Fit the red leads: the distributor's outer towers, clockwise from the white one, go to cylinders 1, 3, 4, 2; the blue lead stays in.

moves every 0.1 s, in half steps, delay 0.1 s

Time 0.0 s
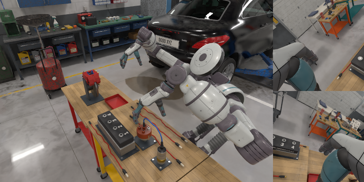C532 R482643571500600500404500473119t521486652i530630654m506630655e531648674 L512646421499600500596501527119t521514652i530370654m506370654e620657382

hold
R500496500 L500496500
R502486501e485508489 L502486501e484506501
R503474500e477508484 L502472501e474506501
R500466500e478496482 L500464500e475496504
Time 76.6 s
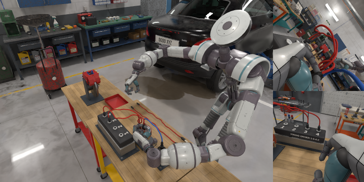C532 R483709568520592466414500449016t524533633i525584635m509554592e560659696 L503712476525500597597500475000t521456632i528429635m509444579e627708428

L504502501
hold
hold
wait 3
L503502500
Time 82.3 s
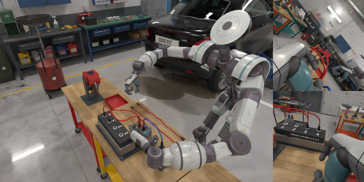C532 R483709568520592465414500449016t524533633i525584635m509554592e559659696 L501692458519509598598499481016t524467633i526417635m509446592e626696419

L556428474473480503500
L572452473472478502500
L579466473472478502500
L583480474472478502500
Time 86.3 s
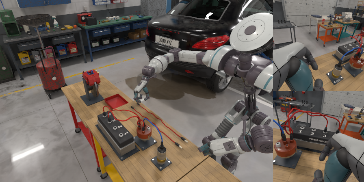C532 R503709540519592465413500451016t524533633i525584635m509554592e582659665 L581680401479581555594500535016t524467633i526417635m509446592e731644360

hold
hold
hold
Le502514501
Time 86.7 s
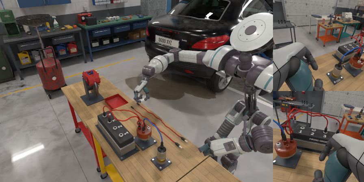C532 R503709539519592465413500451016t524533633i525584635m509554592e582659665 L581680400479581555594500535016t524467633i526417635m509446592e731644360

hold
Le499522502
hold
Le497516500
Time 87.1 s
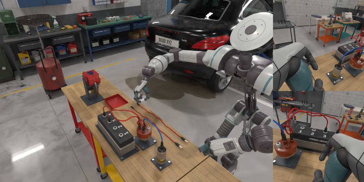C532 R503709539519592465413500451016t524533633i525584635m509554592e583659665 L581680400479581556594500535016t524467633i526417635m509446592e731647360

L499498502e494522501
Le496528502
Le498528503
Le498530503
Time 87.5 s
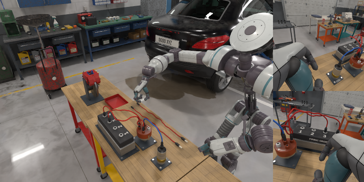C532 R503708539519592465413500451016t524533633i525584635m509554592e583659665 L581679400479581555594500535016t524467633i526417635m509446592e730653361

Le495536504
Le492538504
L499500502e491542506
Le487550508
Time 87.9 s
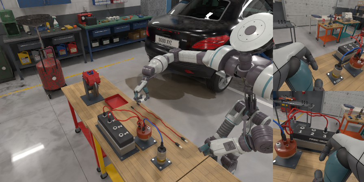C532 R503709539519592465413500451016t524533633i525584635m509554592e582659665 L581680400479581555594500535016t524467633i526417635m509446592e729661362

Le487560511
L499500502e482564512
Le478566514
Le476570517
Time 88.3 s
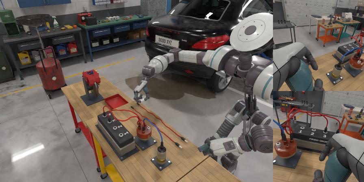C532 R503709539519592465413500451016t524533633i525584635m509554592e582659665 L581679400479580556594500535016t524467633i526417635m509446592e726674364

L499500502500502500500e470572521
Le468572524
Le464572526
Le460572528
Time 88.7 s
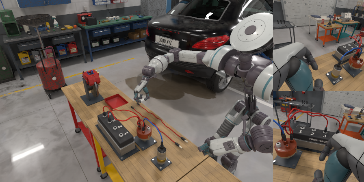C532 R503708539519592465413500451016t524533633i525584635m509554592e582659665 L581679400479580556594500535016t524467633i526417635m509446592e721686368

L499500502e459570530
Le461556526
hold
hold
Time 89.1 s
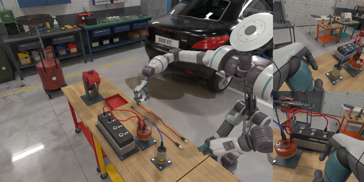C532 R503709539519592465413500451016t524533633i525584635m509554592e582659665 L581680400479580556594500535016t524467633i526417635m509446592e713700374

hold
R493506513503500502500 L503518517499498502500
R486512527508498503500 L506538536496496505500e521532525
R482518539511498505500 L507556555494494505500e527546537
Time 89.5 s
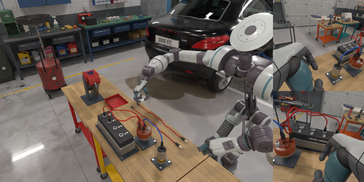C532 R501710542518593468413500451016t524533633i525584635m509554592e583659665 L582684404477581555593502536016t524467633i526417635m509446592e715704377

R478520544511498508500 L506564566493492507500e530550541
R476522547513496509500 L505570572491492506500e527550542
R473524547514496508500 L501572577489492502500e518550540
R472524546514496508500 L497568579487490501500e500546542
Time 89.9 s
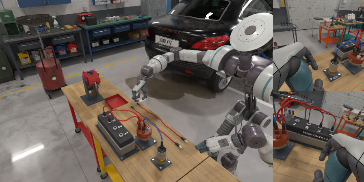C532 R496714552513596477414499448016t524533633i525584635m509554592e584657667 L583698418471583547591508542016t524467633i526417635m509446592e720715385

R472528546513496507500 L491570580487490498500e487550542
R472528546513496507500 L487568582485488494500
R472528546513496507500 L483564582483488493500
R473532545511496508500 L479562581481488489500
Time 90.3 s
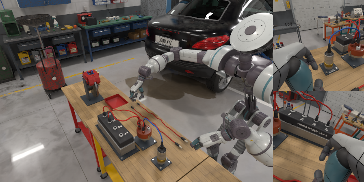C532 R490721562509599486416500446016t524533633i525584635m509554592e585657668 L580713435470589535587510548016t524467633i526417635m509446592e714726395

R471532543511496508500 L475564583481490486500
R470534545511496508500 L469560584479490485500
R471538543510496507500 L466560581477488481500
R472544542510496507500 L460558580476488478500
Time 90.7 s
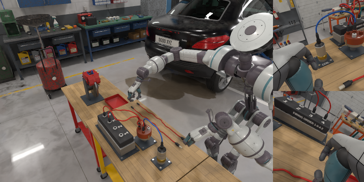C532 R484728572504600494418500443016t524533633i525584635m509554592e585658668 L574727452478596520583508555016t524467633i526417635m509446592e695737407

R472548539508494506500 L458558578478490476500
R474550536506494505500 L458556568479490475500
R478554531506496505500 L462552556480492476500e405508553
R486554522505496504500 L471546541486496482500e437502533
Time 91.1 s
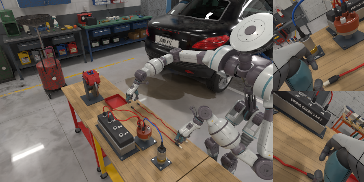C532 R478739580501600499420500440016t524533633i525584635m509554592e585661666 L566739466495600504580502560016t524467633i526417635m509446592e672742421

R493546513 L481538523491498489500
R496526505 L493522510
L499506502
hold
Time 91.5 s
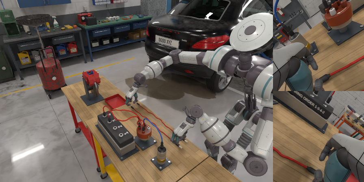C532 R476746582500600500421500439016t524533633i525584635m509554592e584664665 L564744469500600500579500561016t524467633i526417635m509446592e667742424

R503500500
hold
hold
Le493490483
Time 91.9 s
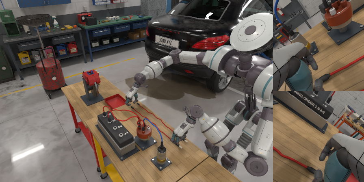C532 R477746582500600500421500439016t524533633i525584635m509554592e585663666 L564744469500600500579500561016t524467633i526417635m509446592e668742424

Le483472458
Le476458441
L500500497e474452437
L501502498e474452440
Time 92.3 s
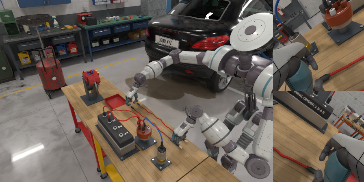C532 R477746582500600500421500439016t524533633i525584635m509554592e585663666 L564744469500600499579501561016t524467633i526417635m509446592e663734413

L501500498501500498500e472450443
Le471446447
Le472444450
L501500498e472444453
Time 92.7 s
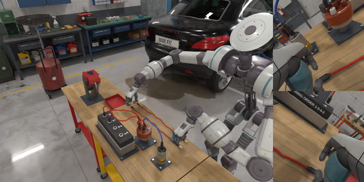C532 R477745582500600500421500439016t524533633i525584635m509554592e585663666 L564744469500600499579501561016t524467633i526417635m509446592e657723402

L501502498e471444455
Le470442459
Le470440463
L501500498e470440466
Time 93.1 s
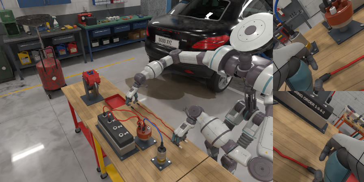C532 R477745582500600500421500439016t524533633i525584635m509554592e585663666 L564744469500600499580501561016t524467633i526417635m509446592e651711393

Le469438468
Le468436469
L498498499501500498500e467436474
Le469436478
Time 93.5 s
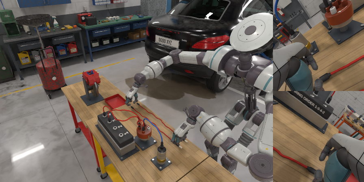C532 R477746582500600500421500439016t524533633i525584635m509554592e585664666 L564745469500600499580500561016t524467633i526417635m509446592e644698386

L501498498e470436481
Le479454488
L501500498
hold
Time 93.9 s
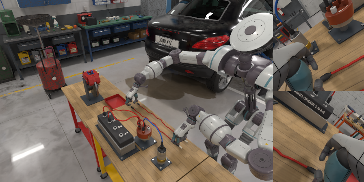C532 R477746582500600500421500439016t524533633i525584635m509554592e585663666 L564744469500600500580500561016t524467633i526417635m509446592e640688383

hold
hold
R500516500500498500500 L491516506
R500532500 L485532511
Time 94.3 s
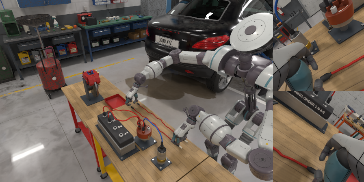C532 R477747582500600500421500439016t524533633i525584635m509554592e584664665 L563745469500600500580500561016t524467633i526417635m509446592e640689384

R498546499498498499500 L487544511
R497546500 L493546507e497516510
R500538500 L498540503
R503526500 L500526500
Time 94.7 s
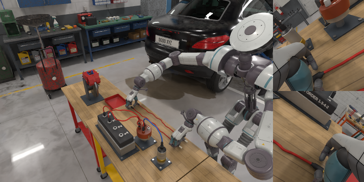C532 R477756582501600500422500438016t524533633i525584635m509554592e584668664 L561755471501600500580500561016t524467633i526417635m509446592e639693387

R500514500 L501512498
Li500499501
hold
R502506501i500499501 L500506500t500499500i500500501
Rt500503500i500496501 Lt500495500i500503501
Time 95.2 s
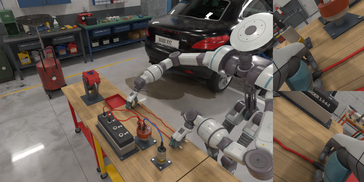C532 R477757582500600499422500438016t524533633i526584634m509554592e584669663 L561756471500600500580500561015t524467633i526417634m509446592e640693387

Rt500504500
Ri500496501 Li500503501
Rt500503500i500496501 L502506501t500498500i500503501
Ri500496501 Li500503501
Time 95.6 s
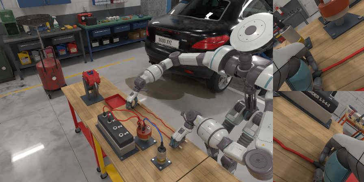C532 R477757582500600499421500438009t524537633i526578635m509554592e584669663 L561756471500600500579500561008t524462633i526421634m509446592e640693387

Rt500502500i501496501 Lt500498500i500503501
Rt500502500i501496501 Lt500498500i500503501
Rt500503500i500496501 Lt500497500i500503501
Rt500504500i500496501 Lt500497499i500502500
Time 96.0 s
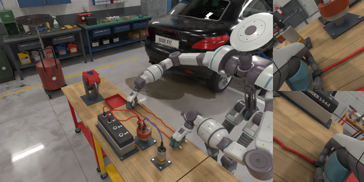C532 R477757582500600499421500438004t524539633i527573635m509554592e584669663 L561756471500600500579500561005t524461633i527424634m509446592e640693387

Rt500499500i500499501 Lt502487494i502511495m500500497
Rt501509496i501492496m500500499 Lt503478488i504520489m500501496
Rt502519490i503484490m500500496 Lt504476487i505522488m500500496
Rt504526485i505478485 Lt504475487i505523487m500500496
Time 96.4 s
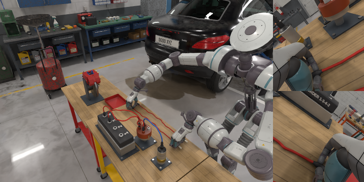C532 R477757582500600499421500438000t524542632i528570634m509554591e584669663 L561756471500600500579500561001t524458631i527426633m509446589e640694387

Rt504524486m500500496 Lt504476488m500500496
Rt505524487i503477486m500500496 Lm500500496
Rt505524488m500500496 Lm500500496
Rm500500496
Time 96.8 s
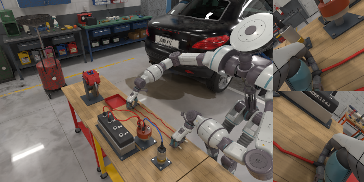C532 R477757582500600499422500438000t523543631i527570634m509554586e584669663 L561756471500600500579500561001t523458632i527426633m509446584e640694387

Rm500500496 Lm500500496
R500500500 L500500500
R501480496500502500500t506524487m500500496e499484504 L501482498500500500500
R503454490497506498500 L501458496502500501500m500498499
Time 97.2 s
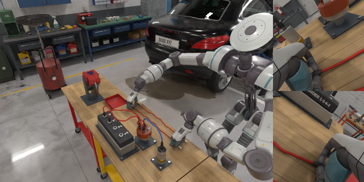C532 R477757582500600499421500438000t522544632i527570634m509554582e584669664 L562756471500600500580500561001t523458632i527426634m509446580e640694387

R509428477489514495500 L502438487505500504500e508470479
R517422463484522491500m500502499 L502432480509500504500e521464468
R520430452480526490500 L504436474513500507500e533468465
R521444451478528489500 L503448472513500509500e540474465
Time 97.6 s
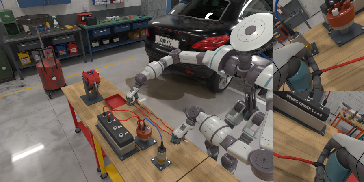C532 R479742575504599491415499448000t522544632i527570634m509555579e585663666 L562742468497600504580500561002t523458632i527426634m509444579e642688382

R519454450477528491500 L503460472513500509500
R518456451476530492500 L501462471513500509500
R521464451476530492500 L504466471514500508500
R522466449475528494500 L505468472514500508500
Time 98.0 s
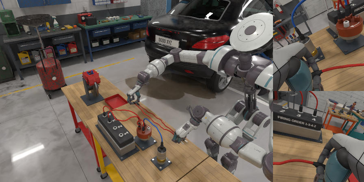C532 R484731563506595470404497471000t522544632i527570634m509556579e586661667 L562733461490598515580499560002t523458632i527426634m509444579e654682373

R520468448475528497500 L504472471513500509500
R520470448474528498500 L504476471513498509500
R522472449474528498500 L505476472515498511500e559480473
R522474449476530500500 L507476470515500511500e560476474
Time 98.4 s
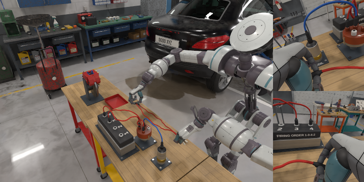C532 R488725552501589455401496489000t522544632i527570634m509556579e587661668 L563727456484596523579499561002t523458632i527426634m509444579e662680369

R522476449474530501500 L505474469515500511500
R523480445474528501500 L507478470515498511500
R521478446475528504500 L507478470515498511500
R521480446475530504500 L507478470515498511500
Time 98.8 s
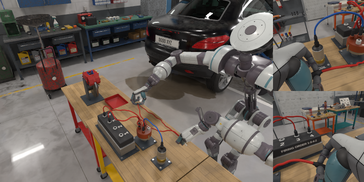C532 R493718539487578439401495514000t522544632i527570634m509556579e587668666 L564721449475591534579499561002t523458632i527426634m509444579e678675363

R523482445475530507500e496562475 L507478470515498511500
R524482443475528507500e495572466 L508478469516498512500
R524482443477528508500 L509478470516498512500
R524484443477530508500 L509478470516496512500
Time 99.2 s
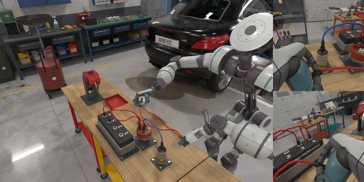C532 R497714527470566431407495536000t522544632i527570634m509556579e587683660 L565716443468584543578498562002t523458632i527426634m509444579e691671360

R524484443477530511500 L508478471513496512500
R524488443479530512500 L508478471513496512500
R522488442479530512500e504608412 L510478473515496513500
R523490440479530515500e506604403 L511476471515496513500
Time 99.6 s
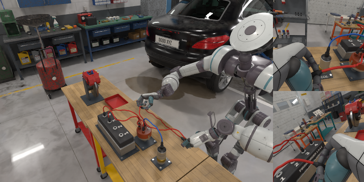C532 R501709516450551430417496556000t522544632i527570634m509556579e588706644 L567711438459576550577499564002t523458632i527426634m509444579e703667359

R523490440481530516500t507524487i505477484e510602394 L513476472515496513500
R524494439482530514500e513600386 L512478474516496512500t506476488m500500499
R522494439481530516500e515590380 L510476473515496513500
R523498438483530517500e516580378 L511478471515496513500
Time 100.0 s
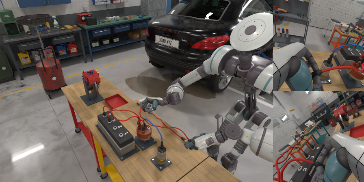C532 R505706504431535437432497573000t523543632i528570634m509556579e590726622 L569705432451567557575499566002t523458632i527426634m509444578e713662359

R523498438484530518500e517568377 L513478472515496513500
R521500436484530518500e517558377 L512476474514496515500
R520504435486530519500e517548377 L510476473514494515500
R517510436488530521500 L510478473515494513500
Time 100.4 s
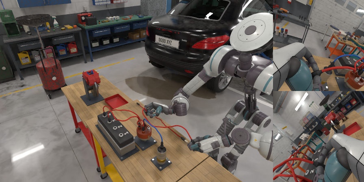C532 R509705492415517451450498586000t523543632i528570634m509556579e594738597 L571700426443555561573499568002t523458632i527426634m509444578e723658360

R514518436488530521500e542544370 L506476475514494515500
R510528438490530520500e549540375 L505480476514494515500
R505538449494522515500 L500486483510496510500
R497542466496514509500 L494490488505498506500
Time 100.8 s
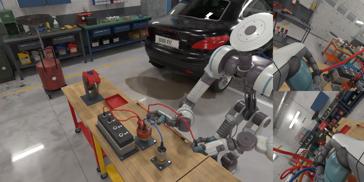C532 R510709481405502468468499595000t523543632i528570634m509556579e601746573 L572695422436544563570500571002t524458632i527426634m509444578e728656360

R493530485
R495514496499502502500 L496500502502500501500
L499498502502500501500
hold
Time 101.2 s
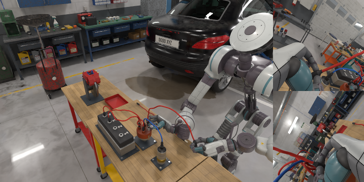C532 R509713479404499472472500596000t523543632i528570634m509556579e602746570 L571695421436542564570499571002t524458632i527426634m509444578e728656360

hold
R500500500t507524488
hold
R502500501
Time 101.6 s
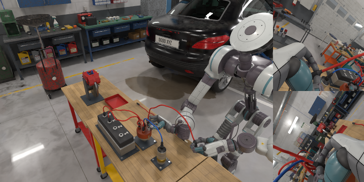C532 R509713479404500471471500596000t524543632i528570634m509556579e602746570 L571694421435542564570500571002t524458632i527426634m509444578e728656360

R504506501
R507510500
R507512500
R503512500
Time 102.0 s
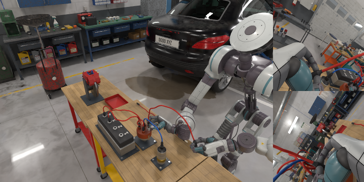C532 R510714479404500471471500596000t524543632i528570634m509556579e603746570 L571694421435542564570500571002t524458632i527426634m509444578e728656361

R500512500
R499510502
R499508504
R498508506
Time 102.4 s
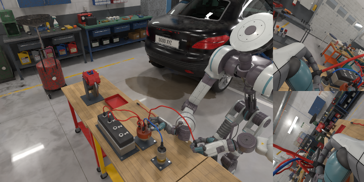C532 R510717480404500471471500596000t524543632i528570634m509556579e604747571 L571694421435542564570500571002t524458632i527426634m509444578e728656361

hold
R498504503
hold
hold
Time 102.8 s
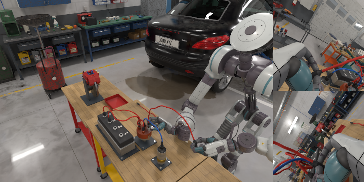C532 R510717480404500471471500596000t526543632i528570634m509556579e605747571 L571694421435542564570500571002t524458632i527426634m509444578e728656360

hold
R499506502e495496504
R499510502
R497518500
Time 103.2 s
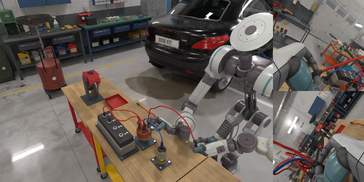C532 R510718480404500471471500596000t526543632i528570634m509556579e604747571 L571694421435542564570500571002t524458632i527426634m509444578e728656361

R497522500
R499522502
R497522500
hold
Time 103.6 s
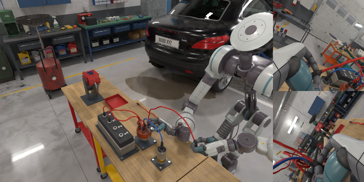C532 R510720480404499471471500596000t527543632i528570634m509556579e605747572 L571694421435542564570500571002t524458632i527426634m509444578e728656361

hold
R497506500t501525486i505477485
R497496500
R497494500
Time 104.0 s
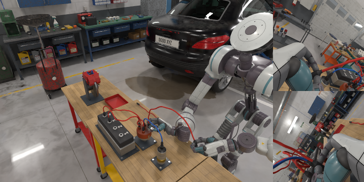C532 R510720480404500471471500596000t526543632i527570634m509556579e605747572 L571695421435542564570500571002t524458632i527426634m509444578e728656361

hold
hold
hold
hold
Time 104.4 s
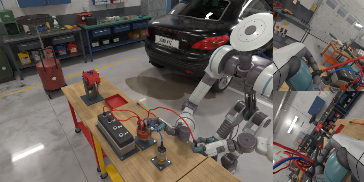C532 R510719480404500471471500596000t526543632i527570634m509556579e605747572 L571694421435542564570500571002t524458632i527426634m509444578e728656360

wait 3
R499498502
R499500502t502519490i504482489 Lt506476488i505523486
Rt500507497i501493497
Rt500499500i500499500
